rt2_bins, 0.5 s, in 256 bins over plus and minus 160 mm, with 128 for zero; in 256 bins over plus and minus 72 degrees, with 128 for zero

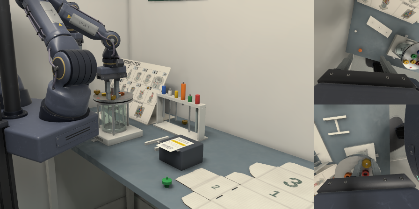R 325 -145 960, 0 0 -100, -90 43 0, 26. L 462 185 1071, 0 0 -100, -13 -99 0, 82. Base. Camera -710 -932 1290, 84 47 -27, 49 -87 0

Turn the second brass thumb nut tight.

0 128 128 128 128 129 65 161 128 128 128 128 128 128 65 128 128 128
